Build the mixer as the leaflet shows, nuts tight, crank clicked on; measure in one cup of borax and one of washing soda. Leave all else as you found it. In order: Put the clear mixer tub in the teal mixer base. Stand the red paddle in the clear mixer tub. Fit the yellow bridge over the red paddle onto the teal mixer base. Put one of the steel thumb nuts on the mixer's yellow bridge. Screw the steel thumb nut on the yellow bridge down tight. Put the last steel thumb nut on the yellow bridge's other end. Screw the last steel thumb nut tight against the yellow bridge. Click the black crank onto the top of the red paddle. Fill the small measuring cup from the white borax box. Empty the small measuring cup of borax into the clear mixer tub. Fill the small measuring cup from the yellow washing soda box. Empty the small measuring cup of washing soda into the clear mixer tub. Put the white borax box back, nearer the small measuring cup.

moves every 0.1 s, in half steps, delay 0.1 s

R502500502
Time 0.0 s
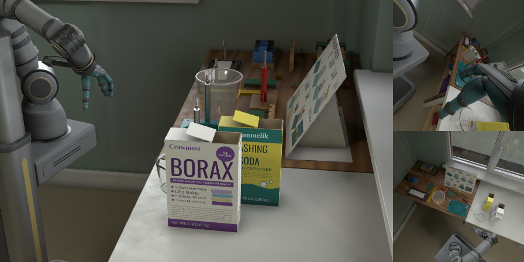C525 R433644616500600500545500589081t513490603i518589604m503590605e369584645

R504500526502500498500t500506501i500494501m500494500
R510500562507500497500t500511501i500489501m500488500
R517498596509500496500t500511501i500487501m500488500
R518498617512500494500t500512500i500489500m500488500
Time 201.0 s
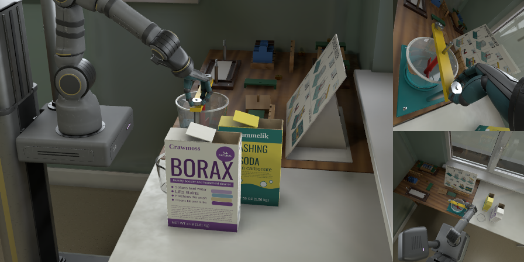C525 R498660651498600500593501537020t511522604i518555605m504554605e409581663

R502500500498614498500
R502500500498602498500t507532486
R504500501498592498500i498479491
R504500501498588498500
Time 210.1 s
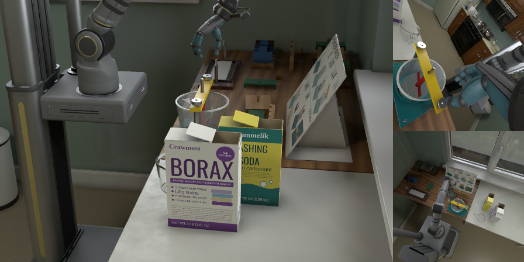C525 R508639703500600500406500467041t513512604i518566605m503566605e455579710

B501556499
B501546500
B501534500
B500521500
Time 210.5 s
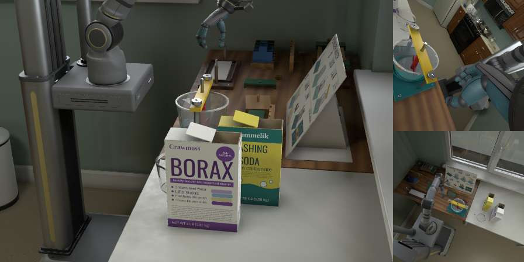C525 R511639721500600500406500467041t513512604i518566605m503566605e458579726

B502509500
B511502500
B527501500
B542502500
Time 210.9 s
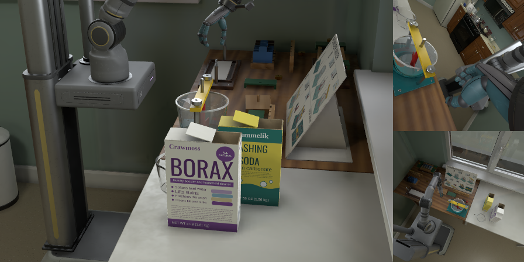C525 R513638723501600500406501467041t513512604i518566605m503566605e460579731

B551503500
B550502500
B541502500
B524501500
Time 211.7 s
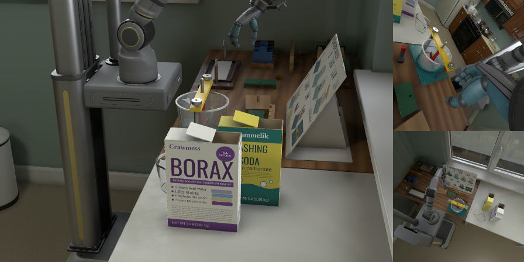C525 R537639721500600500406500467041t513512604i518566605m503566605e484579729

hold
hold
R501504494500502500500
R505528470500514500500
R509558441500530500500
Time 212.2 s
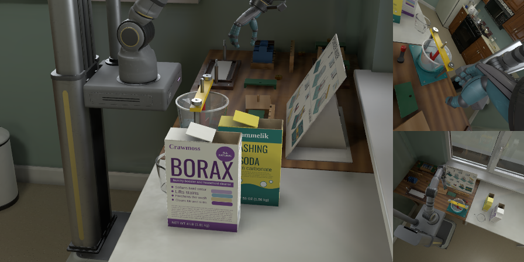C525 R537639721500600500406500467041t513512604i518566605m503566605e484579729

R513582417500542500500e539534472
R516594405500546500500e547544472
R516598403500548500500e552552471
R514598403500548500500e551560465
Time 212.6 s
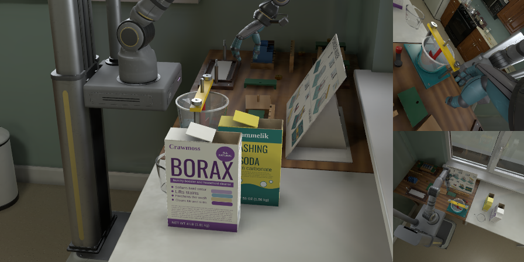C525 R539649711500600500401500484041t513512604i518566605m503566605e489583725

R513600400500544500500e551566465
R507600399500538500500
R501600398498528500500
R495598398498520498500
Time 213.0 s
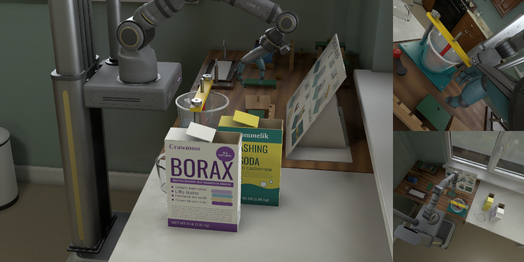C525 R541666694499600501401499511041t513512604i518566605m503566605e499596717

R487596396
R481590395
R475578394
R474562398500500500500
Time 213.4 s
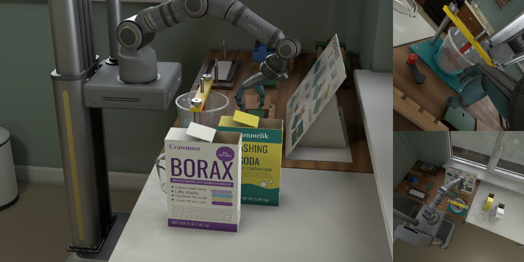C525 R539681678500600500402500518041t513512604i518566605m503566605e502606709

R479542419
R486526445
hold
hold
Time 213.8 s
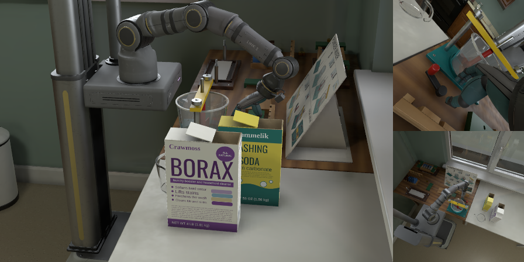C525 R536688666500600501402500518041t513512604i518566605m503566605e502613704

hold
hold
hold
R498528500500498500500
R496556499500494500500
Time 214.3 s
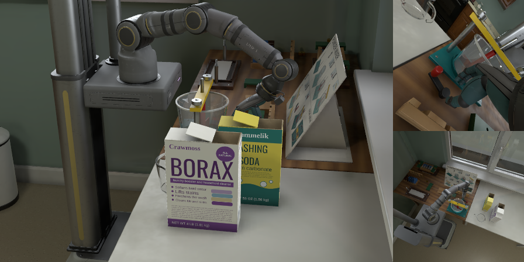C525 R536689665500600500402500518041t513512604i518566605m503566605e502614704

R496570499
R498562500
R498540500
hold
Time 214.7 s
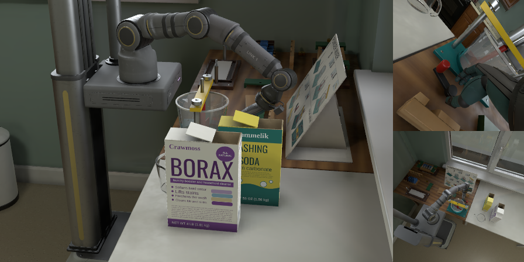C525 R535698665500600500401500515041t513512604i518566605m503566605e503619704

hold
hold
hold
Rt500503500i500497500m500498500
Rt500505500i500495500m500496500
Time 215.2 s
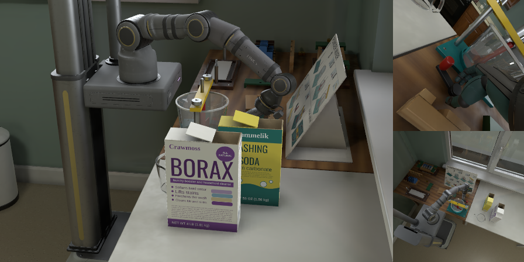C525 R535700665500600500401500515041t513513604i518566605m503566605e503619704

Ri500495500m500496500
Rt500504500i500495500m500496500
Rt500504500i500495500m500496500
Rt500504500i500495500m500496500
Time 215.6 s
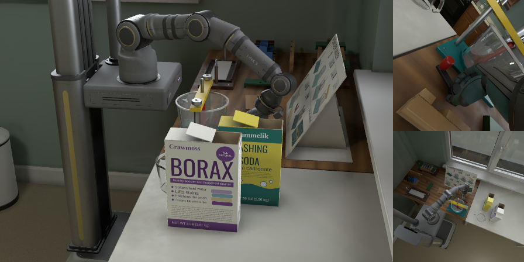C525 R535700665500600500401500515030t513518605i518560605m503561605e503619704

Rt500504500i500495500m500496500
Rt500504500i500495500m500496500
Rt500505500i500495500m500496501
Rt500499500i500500499m500496501
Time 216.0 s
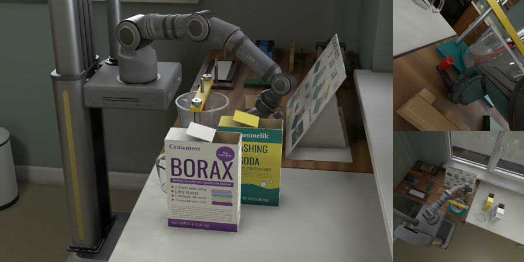C525 R535700665500600500401500515023t513521605i518555606m503557605e503619704

Ri500500499m500495500
Rm500494500
Rt500507499i500496500m500499499
Rt501515497i499493499m500498499
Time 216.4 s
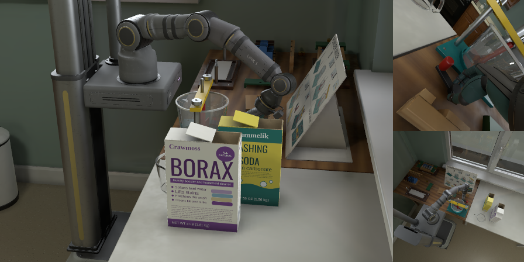C525 R535700665500600500401500515022t513519605i518555605m503552606e503619704

R500498500t501516496i499493498m500498498
R500482500t501515496i499491497m500496498
R500466500t501517495i500489496m500495497
R500454500t501517495i500488496m501494498
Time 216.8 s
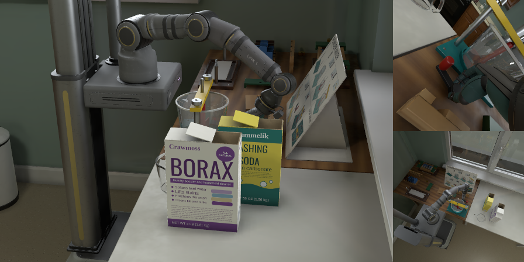C525 R535699665500600500401500515019t513523604i518554605m503553605e503618704

R500452500
R500462500
R500474500t502517495
hold
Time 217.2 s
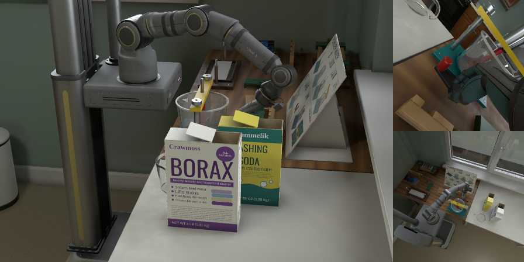C525 R535692665500600500401500515018t512523604i519553605m504553605e502614705

hold
hold
hold
R504456509
R506414518
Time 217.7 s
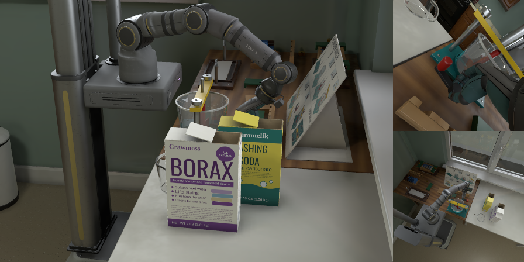C525 R535691665500600500401500515018t512523604i519553605m504553605e502613705

R510374527
R507362530500498500500e476430523
R501358533500496500500e469426526
R490360537500494500500t503520493i498487495m500493497e465420529
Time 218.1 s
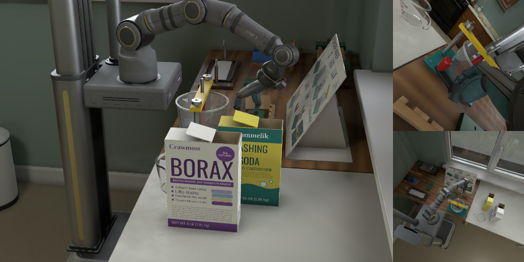C525 R536676668500600500401500515018t512523604i519553605m504553605e500605708

R474362541498490502500t504522493i498486495e454410539
R457370544498484502500t504524491i499484494m500492496
R431386540498480502500m500492497
R407404530498478502500
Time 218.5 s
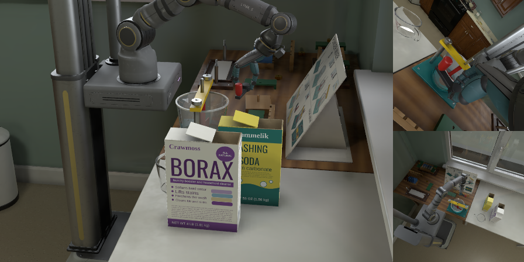C525 R534655674500600499400500510018t513523604i517553605m504553605e494592713

R384428515498476502500
R370452503498476502500
R374478494498478502500
R389498493500480502500
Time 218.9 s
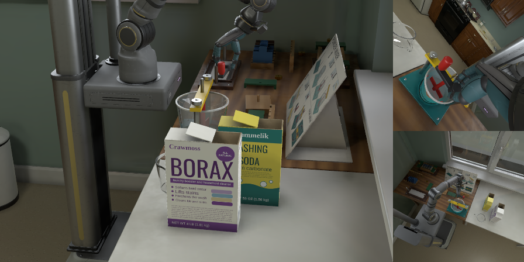C525 R515641677501600497400500496017t513523604i519554605m503553605e474574723

R420508492500486502500
R450510495
R476506497500496500500t502520493i498485494m501494497
Rt501516495i498488496m501495498
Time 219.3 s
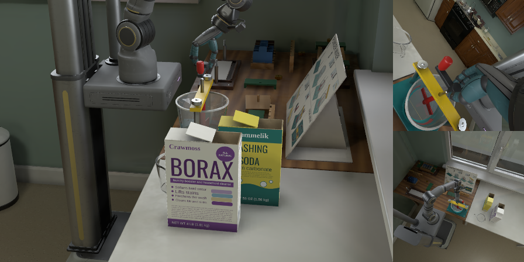C525 R503642677500600497401500489017t513523604i519554605m503553605e467571726

hold
Rm500495498
hold
hold
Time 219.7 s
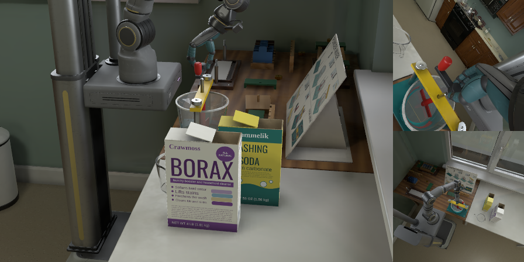C525 R502642676501600497401500488018t513523604i518554605m504553605e466571726

R500502500498500502500
R500506502496500501500
R499510504
R499512504496500501500
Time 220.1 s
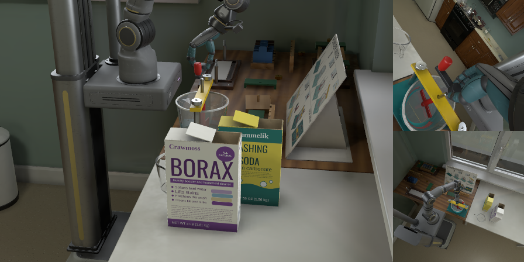C525 R502643677500600496401500488018t513523604i518554605m503553605e466571726

R500512502
R500514500
R500514500
R500514498
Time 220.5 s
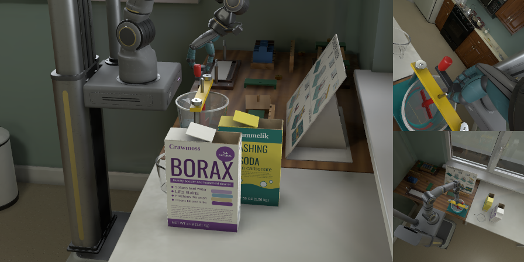C525 R502645677500600494401499488018t513523604i518554605m503553605e467571726

R500514500
R502514498
R502514500
R502514498
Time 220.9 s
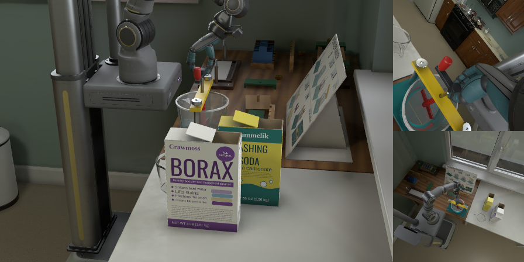C525 R502647677500600494401499488018t513523604i518554605m503553605e467571726

R500514500
R500514500
R500514500
R500514500
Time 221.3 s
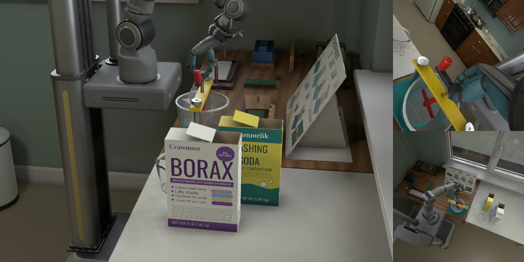C525 R502649677500600494401499488018t513523604i518554605m503553605e468571725

R500514498
R500514500
R500514500
R500514500
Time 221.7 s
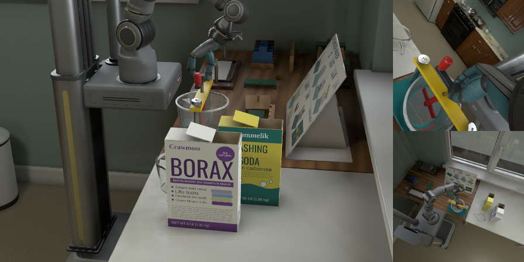C525 R502651677500600494401499488018t513523604i518554605m503553605e469572725

R502512500
R500500500
Rt500519494i499486495
hold
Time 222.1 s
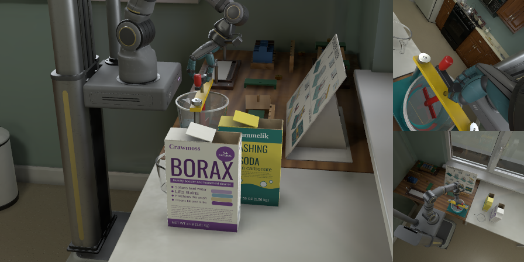C525 R502652677500600494401499488018t513523604i518554605m503553605e469572725

hold
hold
hold
Ri500485494
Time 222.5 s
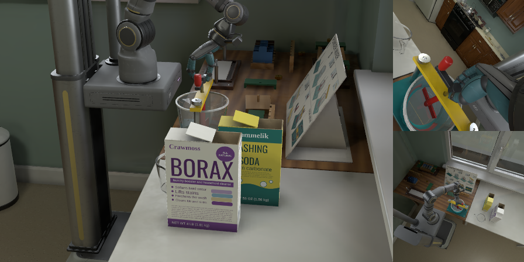C525 R502652677500600494401499488018t512523604i517554605m503553605e469572725

Rt502522493i500484494m500494498
Rt502522492i499483493
Rt502517495i499487495m500496499
R502502500t503528489i498480491m501492497
